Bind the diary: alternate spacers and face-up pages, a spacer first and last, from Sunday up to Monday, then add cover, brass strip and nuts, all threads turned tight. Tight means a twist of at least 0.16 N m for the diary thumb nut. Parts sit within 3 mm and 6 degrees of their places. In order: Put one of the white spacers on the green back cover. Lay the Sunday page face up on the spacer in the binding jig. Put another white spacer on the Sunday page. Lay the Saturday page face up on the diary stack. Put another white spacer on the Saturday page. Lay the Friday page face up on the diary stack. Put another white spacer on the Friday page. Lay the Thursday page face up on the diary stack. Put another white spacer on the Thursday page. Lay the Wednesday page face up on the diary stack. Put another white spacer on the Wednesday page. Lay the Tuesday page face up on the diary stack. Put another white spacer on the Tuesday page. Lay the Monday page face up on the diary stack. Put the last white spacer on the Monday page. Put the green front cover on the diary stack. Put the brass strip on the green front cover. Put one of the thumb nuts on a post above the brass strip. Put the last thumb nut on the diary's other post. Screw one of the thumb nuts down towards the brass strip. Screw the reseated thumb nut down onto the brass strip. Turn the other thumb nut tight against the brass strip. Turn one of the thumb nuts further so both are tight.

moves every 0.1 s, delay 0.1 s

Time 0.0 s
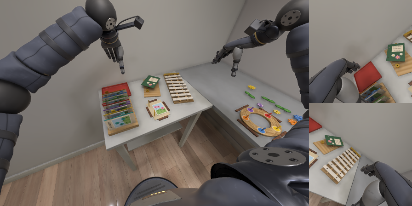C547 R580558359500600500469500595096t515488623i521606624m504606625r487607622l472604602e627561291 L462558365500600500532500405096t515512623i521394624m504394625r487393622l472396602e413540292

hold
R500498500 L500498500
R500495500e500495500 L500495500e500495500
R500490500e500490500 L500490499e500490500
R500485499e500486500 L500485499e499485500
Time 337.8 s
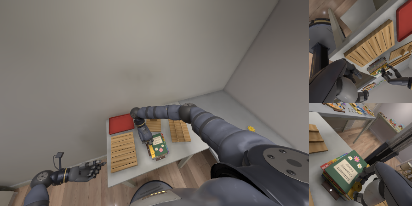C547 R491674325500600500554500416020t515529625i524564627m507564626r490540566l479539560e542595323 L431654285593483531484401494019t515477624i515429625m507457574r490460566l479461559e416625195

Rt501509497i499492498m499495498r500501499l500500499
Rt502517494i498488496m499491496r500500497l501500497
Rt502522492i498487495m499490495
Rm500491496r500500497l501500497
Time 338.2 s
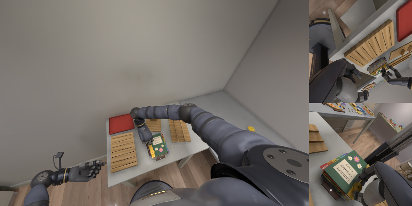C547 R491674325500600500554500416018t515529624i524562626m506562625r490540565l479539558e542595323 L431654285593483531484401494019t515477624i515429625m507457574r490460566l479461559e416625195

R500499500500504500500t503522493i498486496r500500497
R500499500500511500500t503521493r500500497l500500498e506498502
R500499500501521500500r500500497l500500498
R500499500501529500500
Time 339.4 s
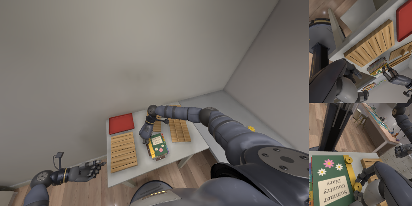C547 R491674325500600500448500414017t515530624i523562626m507561625r490541557l478541552e568599319 L431654285593483531484401494019t515477624i515429625m507457574r490460566l479461559e415625195

R500500499501538500500e533499489
R500500498500537500500
R501500498500537500500
R501500498501538500500
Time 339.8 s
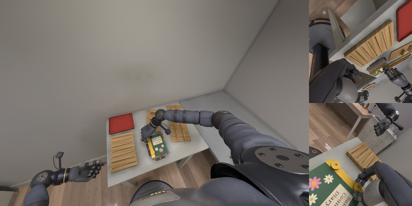C547 R491674325501600500411501455017t515529624i523562626m507561625r490542556l478542551e581600315 L431654285593483531484401494019t515477624i515429625m507457574r490460566l479461559e415625195

R500500497501537500500
R500500497501537500500
R499500497500537500500
R499500497500538500500
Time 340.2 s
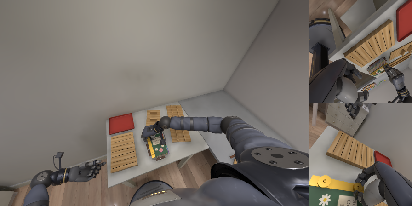C547 R491673325501600500400501509017t515529624i523562626m507561625r490542556l478542551e589602308 L431654285593483531484401494019t515477624i515429625m507457574r490460566l479461559e415625195

R499500497501538500500
R499500497501538500500
R499500497501538500500
R499500497501538499500
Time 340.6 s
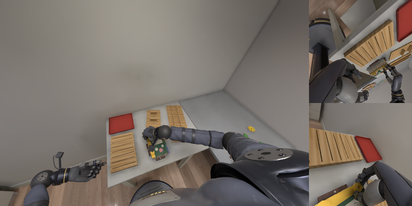C547 R491673325500600499420500560017t515530624i523562626m507561625r490542556l478542551e589615293 L431654285593483531484401494019t515477624i515429625m507457574r490460566l479461559e415625195

R498500498500538499500
R498500498500538499500
R498500498501538499500
R498500498501537499500i498486495m499492497r500501500e461517476
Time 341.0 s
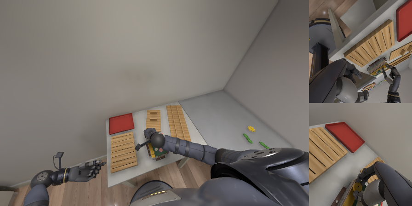C547 R491674325500600499465500594017t515530624i523562626m507561625r490542556l478542551e578626279 L431654285593483531484401494019t515477624i515429625m507457574r490460566l479461559e415625195

R498499498500537499500
R498499498500536499500
R498499498500530499500
R499499499500521499500t504520494i498487496m500493498
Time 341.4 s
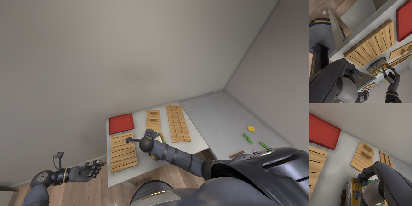C547 R491674325500600500518500598017t515530624i523562626m506561625r490543556l478542551e562632270 L431654285593483531484401494019t515477624i515429625m507457574r490460566l479461559e415625195

R499499499500512499500t502509498i499494498m500497499e485501499
Rt500499500i500501500m500500499
Rt500498500i500502500m500502500
Rt500497500i500502500m500502500
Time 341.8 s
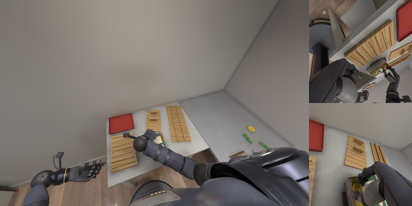C547 R491674325500600500538500592019t515529624i523564626m506562625r490543556l478542551e555633268 L431654285593483531484401494019t515477624i515429625m507457574r490460566l479461559e415625195

Rt500496500i500503500m500503500
Rt500492500i500510499m500509500r500499502l500499501
Rt500495500i500508499m500509499r500499504l501498505
Ri500504499l500499503
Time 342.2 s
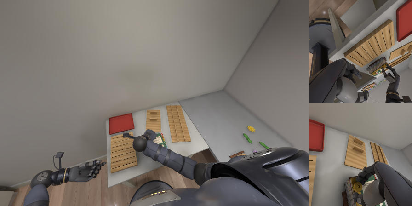C547 R491673325500600500538500593029t515524624i524569626m506568626r490543557l478542551e555633268 L431654285593483531484401494019t515477624i515429625m507457574r490460566l479461559e415625195

Rm500501500r500499506l501499505
Ri500499500l501499504
Rr500499504
Rr500500502l500500502
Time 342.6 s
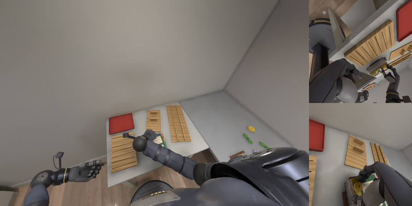C547 R491673325501600500538500593037t514521624i524573625m506573625r490541563l479540557e555633268 L431654285593483531484401494019t515477624i515429625m507457574r490460566l479461559e415625195

Rr500500502
Rl500500501
hold
R500494500
R500486500
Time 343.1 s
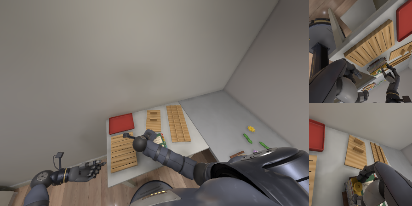C547 R491673325501600500538500593036t514521624i524573625m506573625r490541566l479539560e555633268 L431654285593483531484401494019t515477624i515429625m507457574r490460566l479461559e416625195

R500486500500491500500
R500493500500478500500
R501499500500467500500
R501500500500461500500e544489521
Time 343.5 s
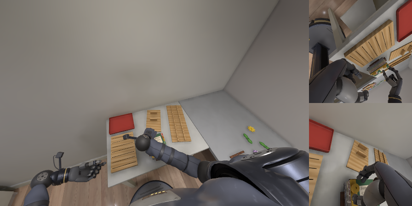C547 R491669325501600500517500598036t515521624i524573625m506573625r490541566l479539560e560633270 L431654285593483531484402494019t515477624i515429625m507457574r490460566l479461559e416625195

R501500500499458500500
R500500501499457501500
R500500501499457501500
R500500500500457501500e535471534
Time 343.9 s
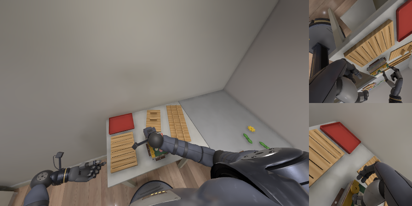C547 R491669325501600500457500590036t515521624i524573625m506573625r490541566l479539560e577626280 L431654285593483531484401494019t515477624i515429625m507457574r490460566l479461559e415625195

R500500500500457501500
R501501501499457500500
R500500501499457500500
R500500501499457500500
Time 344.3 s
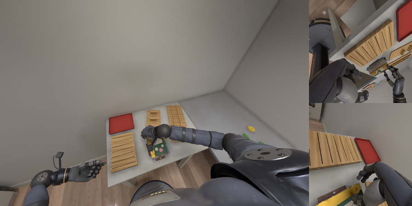C547 R491669325501600501412501547036t515521624i524573625m506573625r490541566l479539560e589614295 L431654285593483531484401494019t515477624i515429625m507457574r490460566l479461559e415625195

R500500501499457501500
R501499502499458501500
R500499502499458500500
R500500501499457500500
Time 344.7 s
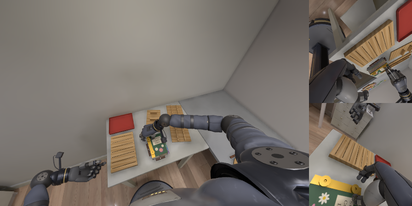C547 R491669325501600501401501486036t515521624i524573625m506573625r490541566l479539560e589601310 L431654285593483531484401494019t515477624i515429625m507457574r490460566l479461559e415625195

R499500501499456500500
R499499501499457501500
R499499500499457500500
R500500500500457500500
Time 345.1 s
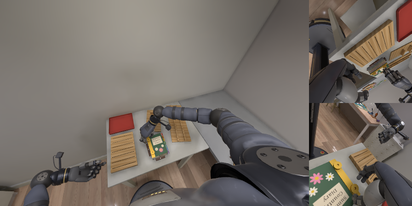C547 R491669325500600500428500430036t515521624i524573625m506573625r490541566l479539560e578598317 L431654285593483531484401494019t515477624i515429625m507457574r490460566l479461559e415625195

R500500500500457500500
R500500500500457500500
R500499500500457500500
R500500500500457500500
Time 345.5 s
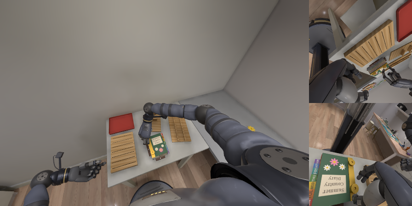C547 R491669325500600500484500401036t515521624i524573625m506573625r490541566l479539560e562597322 L431654285593483531484401494019t515477624i515429625m507457574r490460566l479461559e415625195

R500500500500458499500
R500500501500460499500e467490504
R500500501500468500500
R500500500500477500500
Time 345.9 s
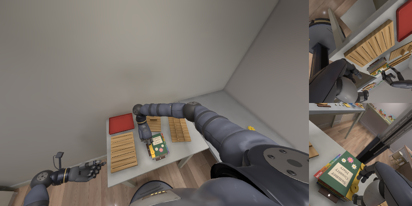C547 R491669325500600500543500410036t515521624i524573625m506573625r490541566l479539560e547594324 L431654285593483531484401494019t515477624i515429625m507457574r490460566l479461559e416625195

R501500500500487500500
R500500500500495500500
hold
R500500500
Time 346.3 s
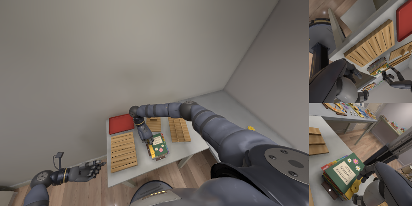C547 R491669325500600500558499418036t515521624i524573625m506573625r490541566l479539560e542593324 L431654285593483531484401494019t515477624i515429625m507457574r490460566l479461559e415625195

R500500500501500500500
R500503500
R500508499500500500500
R500511499
